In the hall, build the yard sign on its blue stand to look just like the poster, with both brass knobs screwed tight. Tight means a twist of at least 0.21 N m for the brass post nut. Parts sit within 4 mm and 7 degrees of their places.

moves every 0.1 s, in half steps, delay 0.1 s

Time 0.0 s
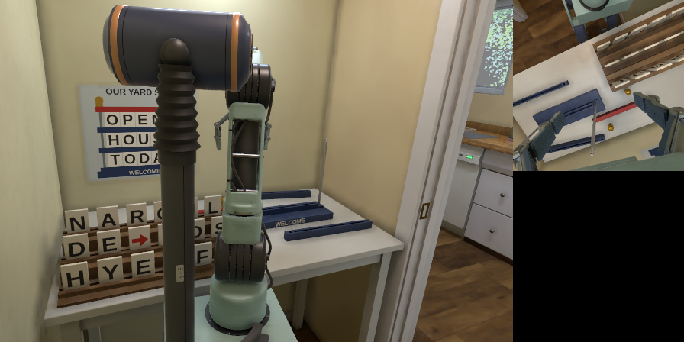C517 R494563506500600500404500473138e500510420

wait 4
Re492500500
hold
hold
Re492500500
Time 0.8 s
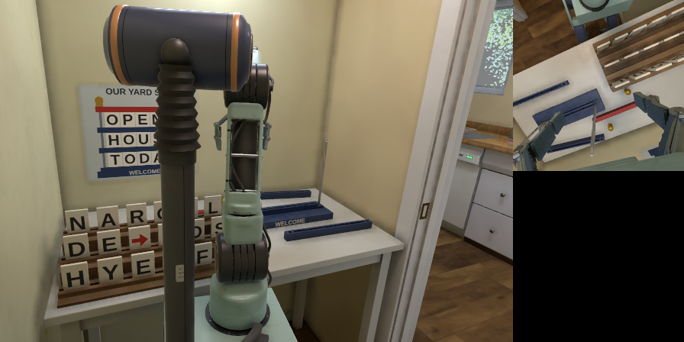C517 R494563506499600500404499473138e498510420

hold
hold
Re490500500
hold
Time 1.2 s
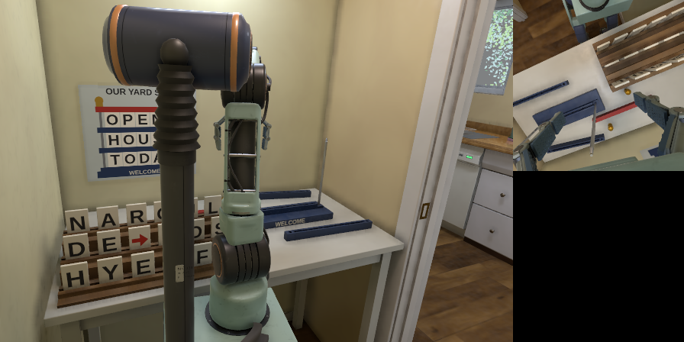C517 R494563506499600500404500473138e497510420

hold
R502512488500486500460
R499524476502466502460
R494542460502444506460
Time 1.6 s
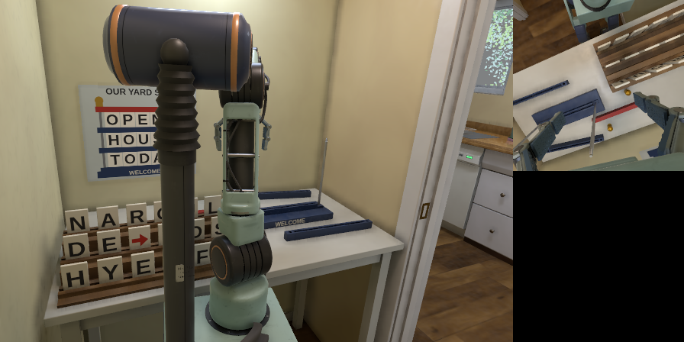C517 R494565505499600500405499469136e497510419

R494560446502426506460e550496440
R494568440504418506460
R491574434502410508460
R496572436502412508460
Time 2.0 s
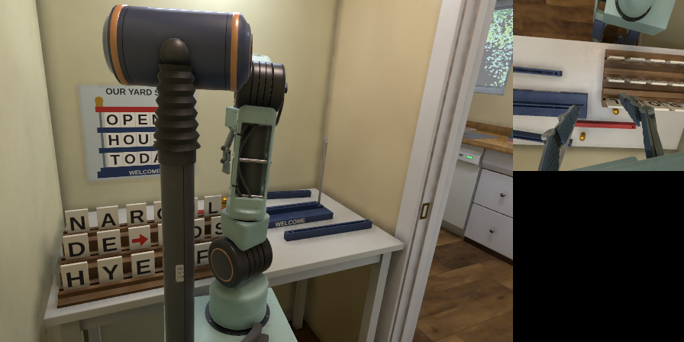C517 R493577495495600501433498426085e507509407

R494570438502414508460
R493572434502412508468
R494568438502412506500e559516472
R494554452502422506500
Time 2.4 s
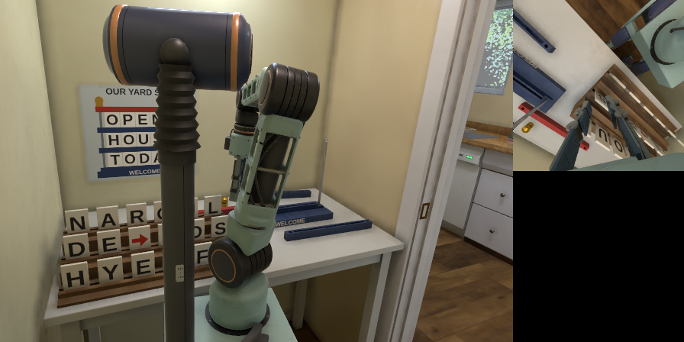C517 R492595479489599498503498400024e523512396

R497542462502436506500
R496540460500462504500
R498542456
R498536460
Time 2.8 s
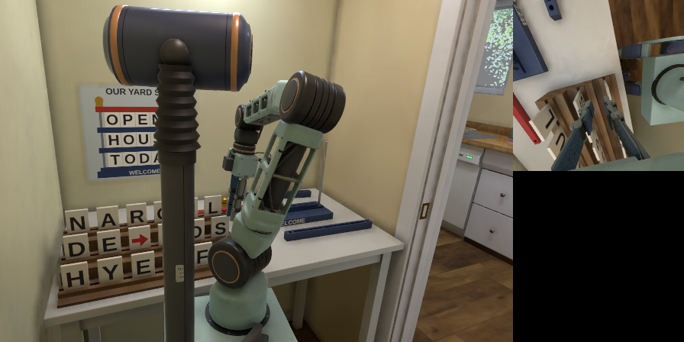C517 R491605469487599494541500409024e530515393

R499528468
R499516482
hold
R500500500500500500500
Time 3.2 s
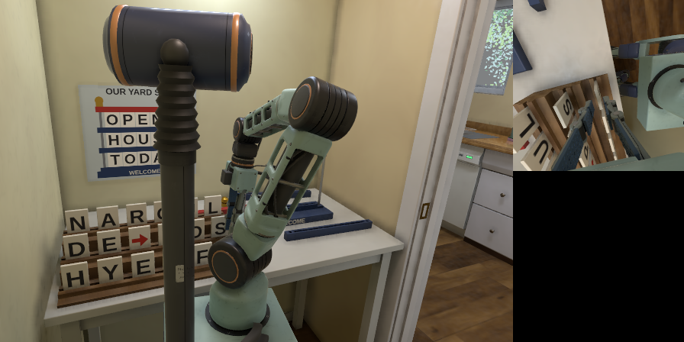C517 R491610464487599494541500409024e532516390

hold
hold
R500514500
R500532500
R500542500500502500500
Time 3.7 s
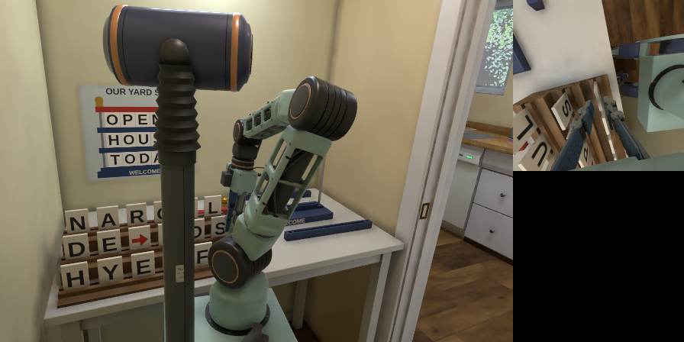C517 R491613464487599494541500409024e532516390

R502542500
R502536500
R500528500
R500516500
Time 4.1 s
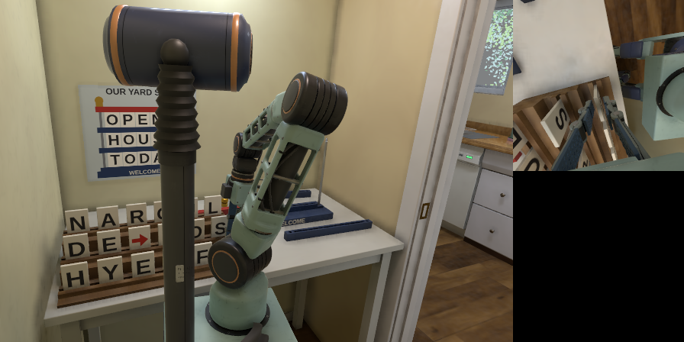C517 R491622464487599494540500408024e528514394

R500506500
hold
R500500500500500500476
hold
hold
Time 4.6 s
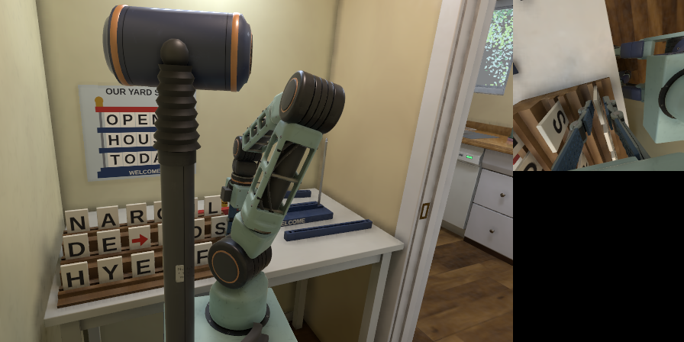C517 R491623464487599494540500408023e528514394

hold
hold
hold
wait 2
R500476500
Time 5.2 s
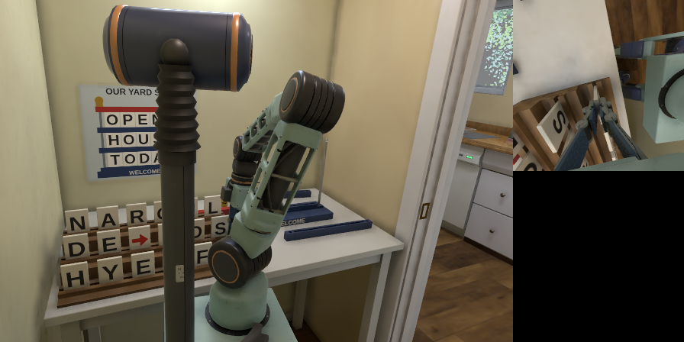C517 R491623464487599494540500408007e528514395

R502452504
R513436526
R524432551
R537446577
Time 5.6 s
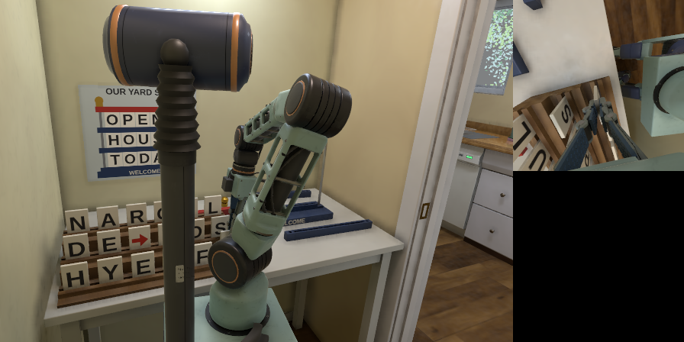C517 R492613466487599495540501408007e530515392

R544466594e442476566
R539480591
R533490575
R529494567
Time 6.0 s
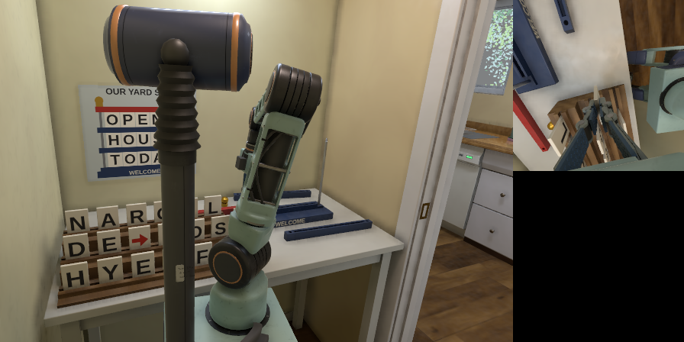C517 R500605484486599493540499408007e518510405

R527494567e359500577
R525496569e367516589
R527504569e407528594
R527506575e440534594
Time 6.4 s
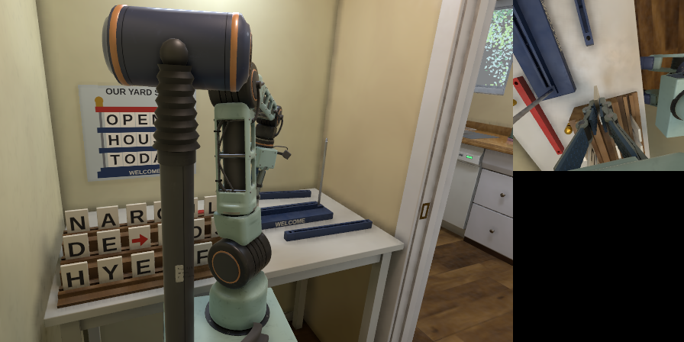C517 R506603499487599494540500408007e490511422

R531508591e460544608
R532510601e478554613
R526510593e496550594
R513508578e503542570
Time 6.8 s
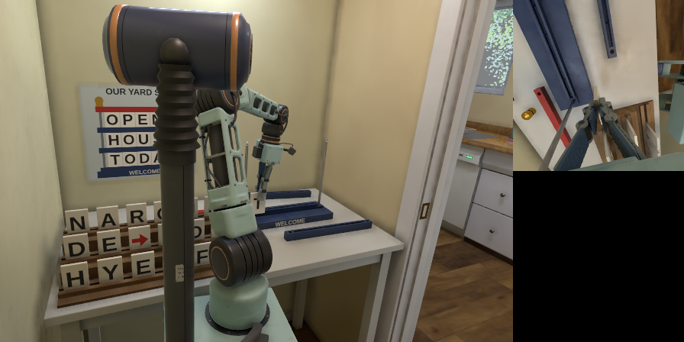C517 R513605521487599493540499409007e480524452

R501508568e502536552
R490508560e502532542
R486506547e499524530
R487506533e499518520
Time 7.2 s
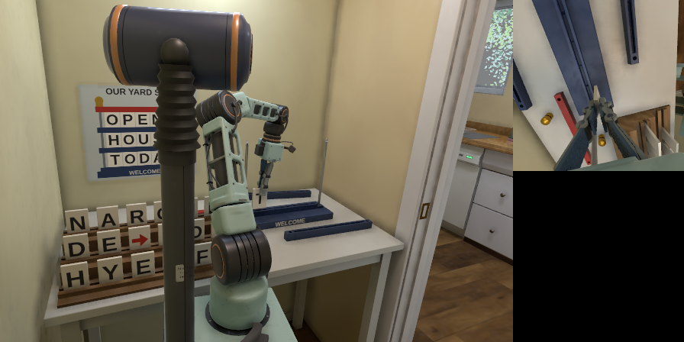C517 R512607535487599494540499409007e480532463

R493502516502500500500
R498500504
hold
hold
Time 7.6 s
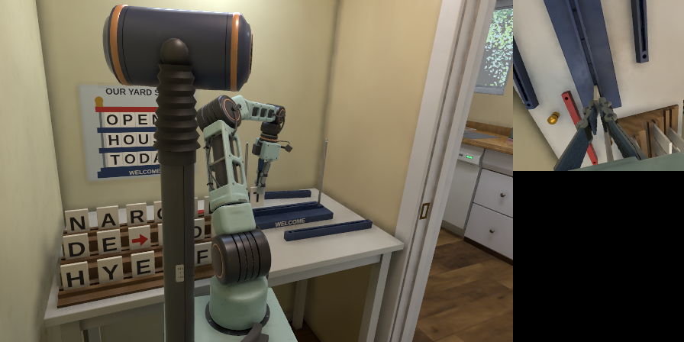C517 R511608538487599495540500409007e480533464

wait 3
R500502500
R498506498
R496508498
R496510498500500502500
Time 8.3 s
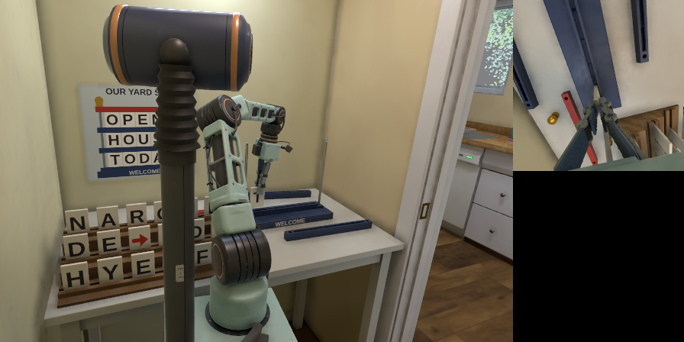C517 R511609538487599495540500409007e480533463

R496510498
R498510498
R498510500500502500500
R498510500
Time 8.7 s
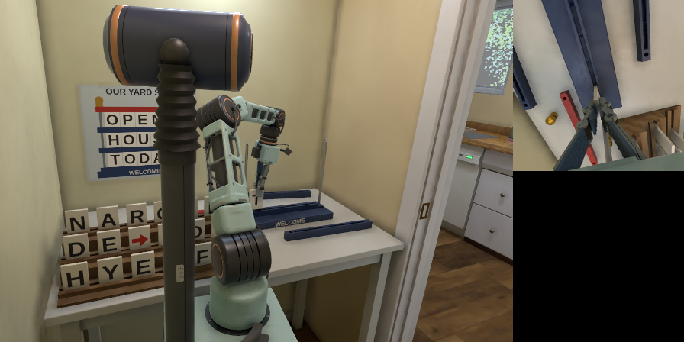C517 R510611538486599495540501408007e480533464

R500510500
R500510500
R500510500
R500510500
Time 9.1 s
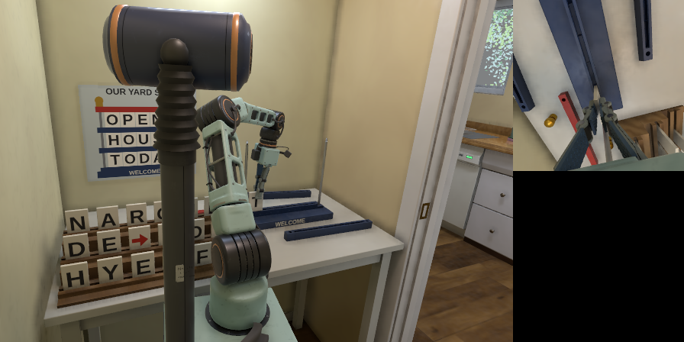C517 R510613538486599495540501408007e480533464

R500510500
R500510500
hold
hold
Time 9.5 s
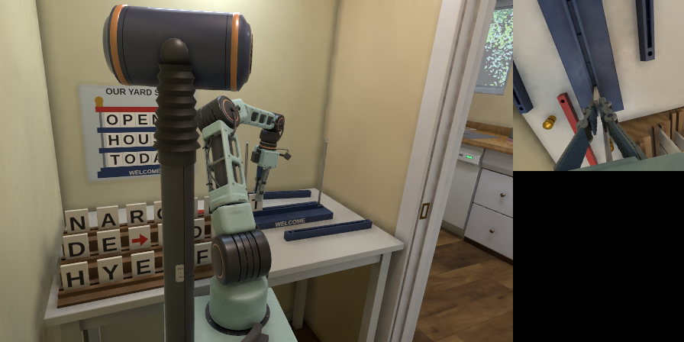C517 R510615538487599495540501408007e479533464

R500500500
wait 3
R500500500500500500517
hold
hold
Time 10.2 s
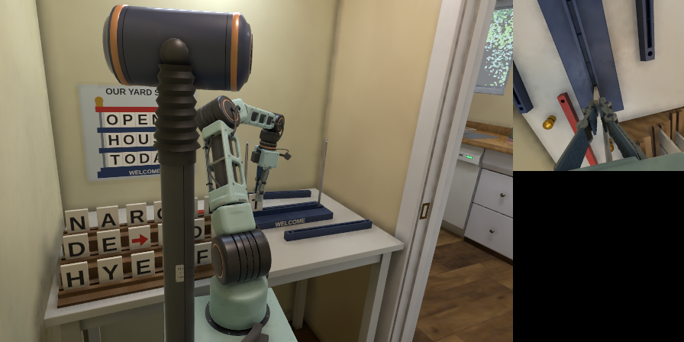C517 R510615538486599495540501408009e479533464

hold
hold
hold
R500478500
R500450500
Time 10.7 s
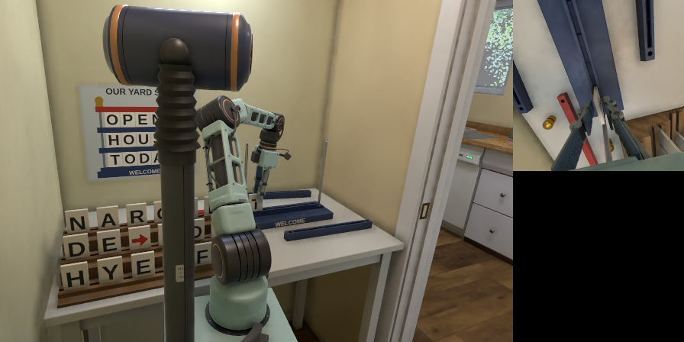C517 R510614538486599495540500408024e480533464

R500416500
R504394496e516486487
R511388474e513476473
R522396447500500498500e512462454
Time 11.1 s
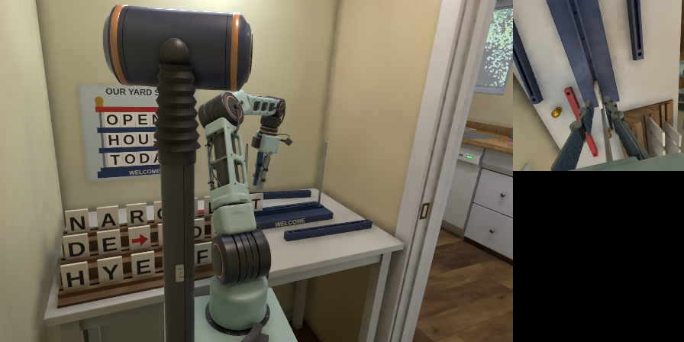C517 R510595537487599495540501408024e483528459

R531420419502500496500e509448426
R528446401502500494500e506442402
R496460400502500492500
R461466409500498492500
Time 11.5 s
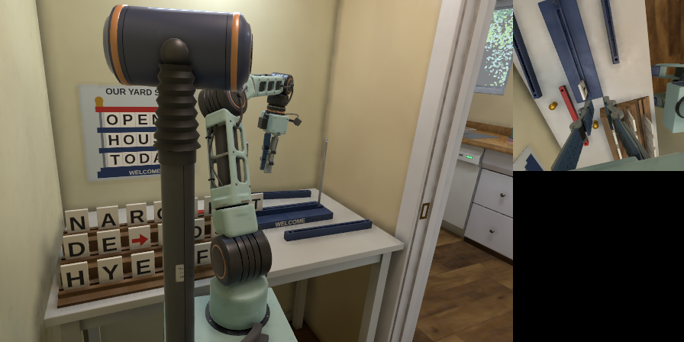C517 R516580521490599497539502408024e484519445

R425472427500498492500
R400480446500500492500
R382486456500500494500
R378492463500500494500
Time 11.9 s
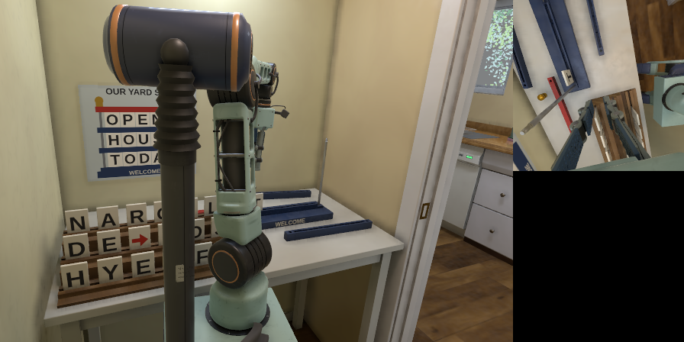C517 R502573505496600499540501408024e494510419

R377496465502500494500
R375500467502500494500
R375500469502500494500
R375500471502498494500
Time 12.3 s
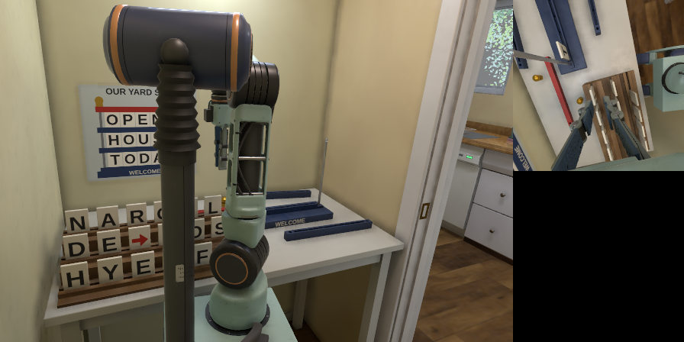C517 R472572496502600501540500408024e499509413

R379502471502498496500
R379506471502500496500
R395524474502500496500
R419548479500500498500e448508498
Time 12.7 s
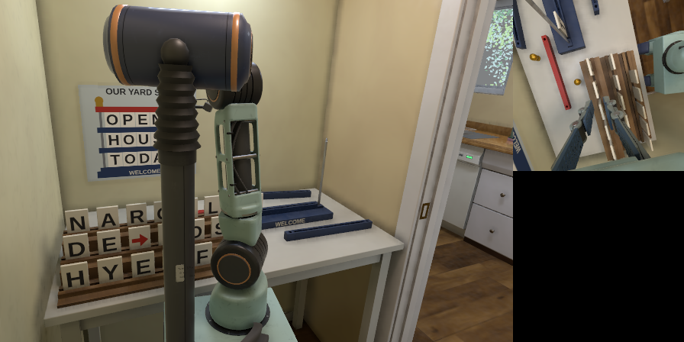C517 R448573490506600503540500408024e491509414

R452570488500500500500
R478586493
R498576500
R502554500
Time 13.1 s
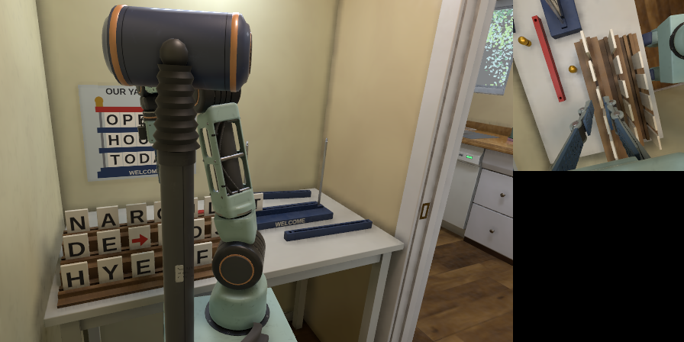C517 R436587486509600503540499408024e482511414

R500528500
R500510500
hold
hold
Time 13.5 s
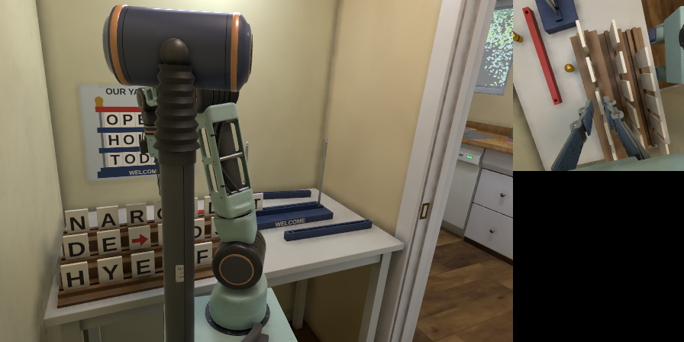C517 R436595486508600503540500408024e481511414

hold
R500512500
R500528498
R500536498
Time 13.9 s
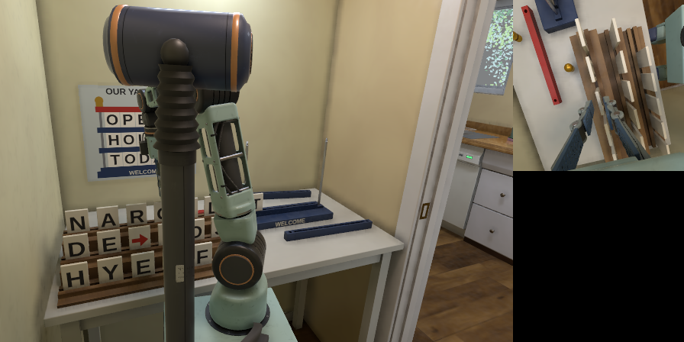C517 R436597486508600503540500408024e481511414

R498536498
R498534498
R500524498
R500512500
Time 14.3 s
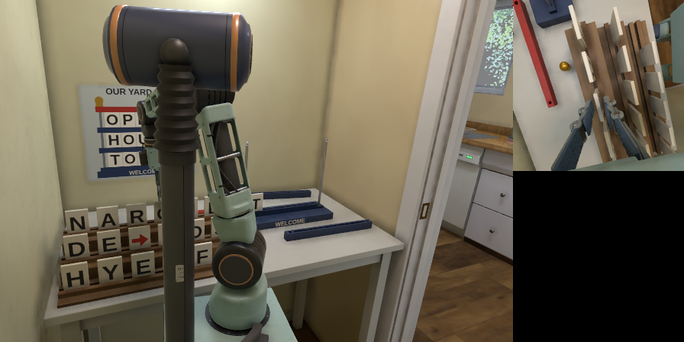C517 R435604486508600503540499408024e479512414

R500504500
hold
R500500500500500500476
hold
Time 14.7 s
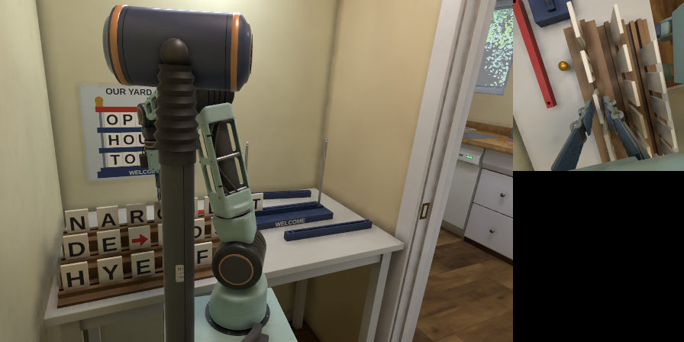C517 R435605486508600503540500408024e479512414

hold
hold
hold
hold
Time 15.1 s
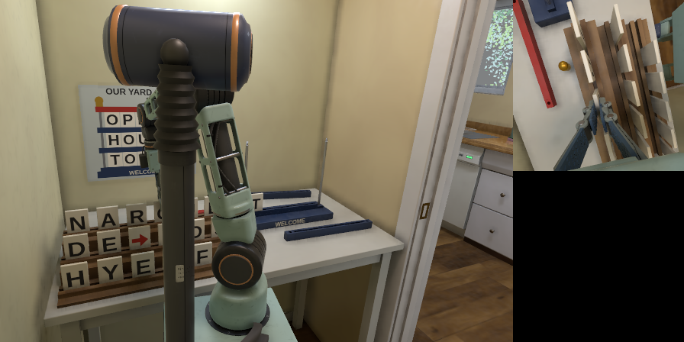C517 R435605486508600503540500408007e479512414

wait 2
R500476500
R500448500
R500416500
R502396502
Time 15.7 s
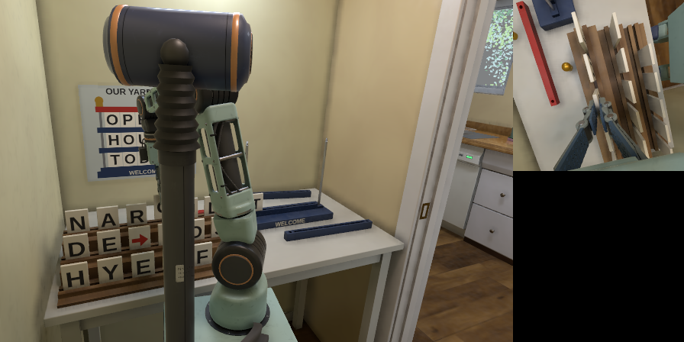C517 R436598486508600503540500408007e481511414

R520390509
R543400520
R573432535
R600466548
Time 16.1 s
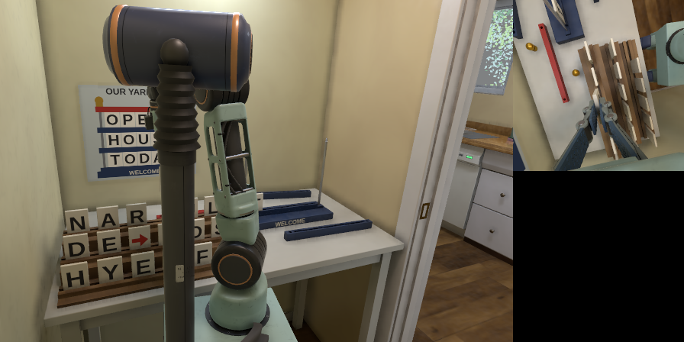C517 R444574490507600503540500408007e487510414

R610490554
R610498552
R610500552e498500508
R610502554
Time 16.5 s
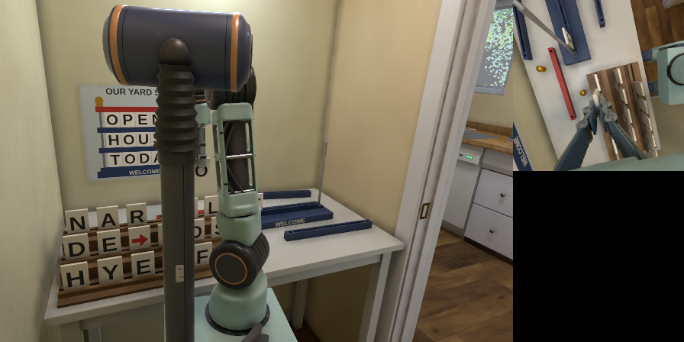C517 R466573501507600503540500408007e490510416

R608506554502500498500
R612512554
R608520554
R604528554
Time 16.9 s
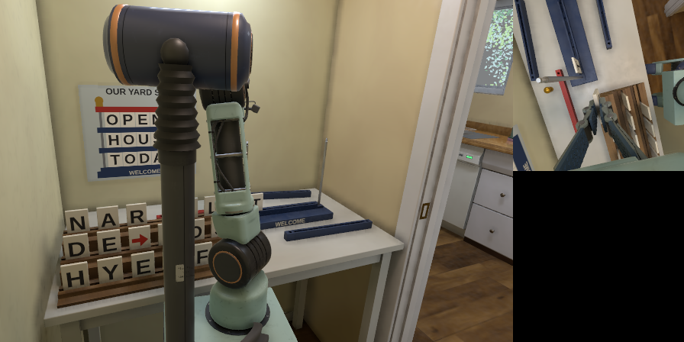C517 R493576514507600503540500408007e485512424

R604536554e476522565
R602544554
R596548554
R590554555
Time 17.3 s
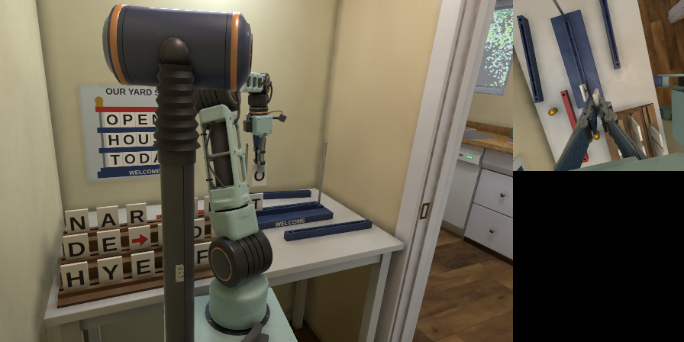C517 R512583525507600503540500408007e482516437

R568562553
R544570554
R514572552e492538556
R494574548
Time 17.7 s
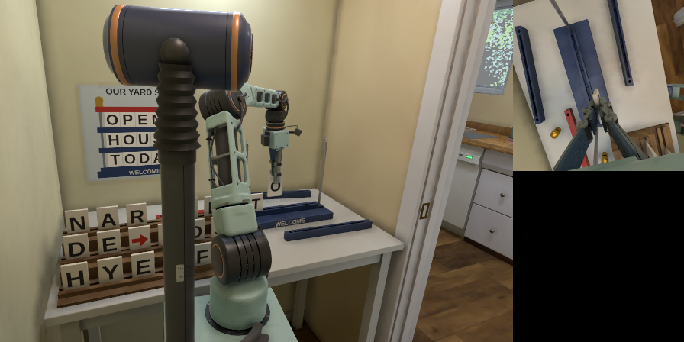C517 R526600538507600503540500408007e483526456

R485560539
R489542524
R492520512
hold
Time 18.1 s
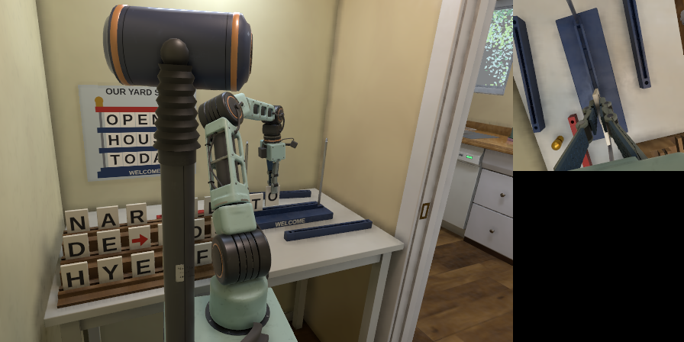C517 R524609544508600503540500408007e482530461

hold
hold
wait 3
R498502498
R494506498
